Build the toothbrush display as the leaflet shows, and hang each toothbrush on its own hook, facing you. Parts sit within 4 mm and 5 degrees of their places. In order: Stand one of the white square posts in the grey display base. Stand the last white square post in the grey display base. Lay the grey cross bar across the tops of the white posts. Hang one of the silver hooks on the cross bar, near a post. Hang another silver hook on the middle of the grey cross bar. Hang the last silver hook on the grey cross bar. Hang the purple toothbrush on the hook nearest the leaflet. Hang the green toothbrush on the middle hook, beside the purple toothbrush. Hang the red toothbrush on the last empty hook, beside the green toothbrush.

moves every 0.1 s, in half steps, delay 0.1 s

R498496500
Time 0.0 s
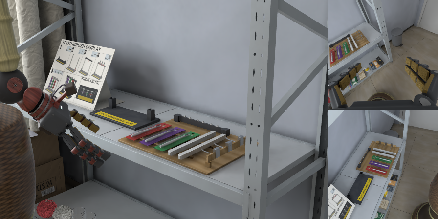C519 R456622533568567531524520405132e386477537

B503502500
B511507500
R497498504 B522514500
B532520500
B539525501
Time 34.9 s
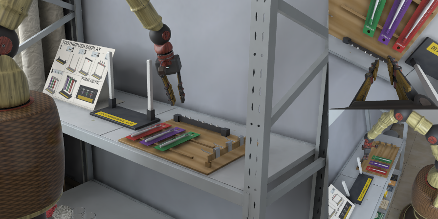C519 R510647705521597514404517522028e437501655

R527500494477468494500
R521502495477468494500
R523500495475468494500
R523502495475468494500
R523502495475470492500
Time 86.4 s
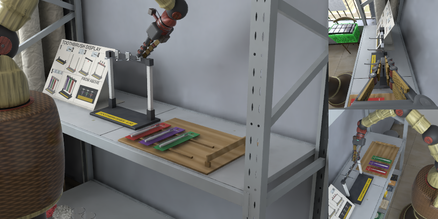C519 R474606734448570549569500572012e438495653

R500510498
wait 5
R498496498500500500515
hold
hold
hold
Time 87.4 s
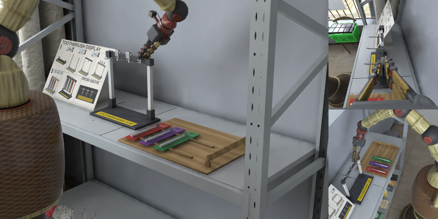C519 R474608735448570549569500572012e439496653

hold
hold
hold
hold
R499468496
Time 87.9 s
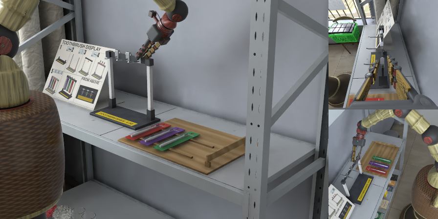C519 R474608735448570549569500572027e439496653

R499440496500502500500
R501422492502512500500
R502434486501524504504
R506458485501532508500
R506486485500534514506
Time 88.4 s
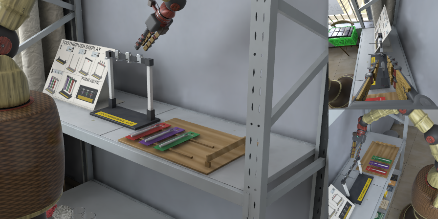C519 R474595734452569554575501566027e434488648

R508504485498536516500
R509508483497536518503
R507504483498536516500
R505506482498536516500
R505504482496536516500
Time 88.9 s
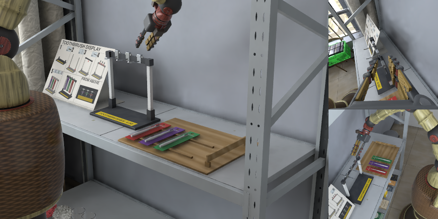C519 R476595730462565566591513540035e431485643

R505508482495536518504
R507506483495536518500
R507506483495536518503
R507506483495536518500
R505506481497536518500
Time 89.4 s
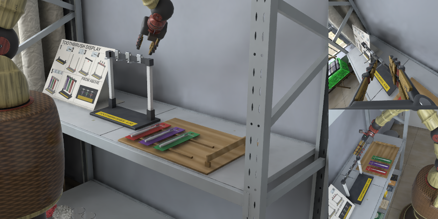C519 R478598726475563574596528508041e428482639

R507508481497536518500
R507506481496536516505
R507508483496536516500
R507506483495536518504
R507508481495536518500
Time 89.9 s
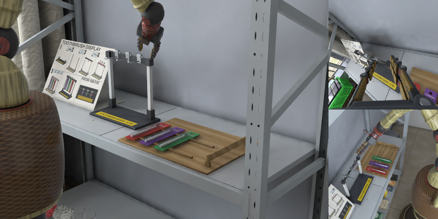C519 R480600722490562578588542477046e424479636

R507508481495534518500
R505508481495534518500
R507510481495536518503
R507510481498536516500
R507512481498536516500
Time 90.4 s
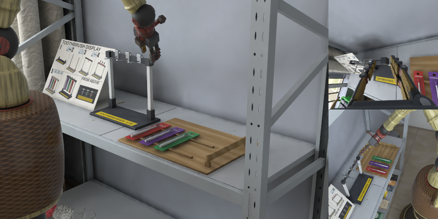C519 R482603718505565576568553450051e421476634

R507512479495536518500
R507510479495536518504
R507512481497536518500
R505514481497536518500
R507514479498536516500
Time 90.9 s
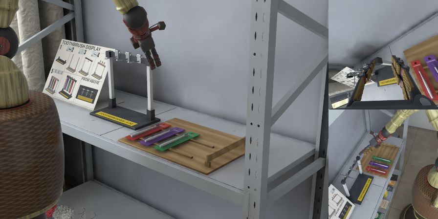C519 R484607713518569570540560431055e417475634

R507514479498536516500
R507516479497536518500
R507514479497536518504
R507516479498536516500
R505514481498534514500
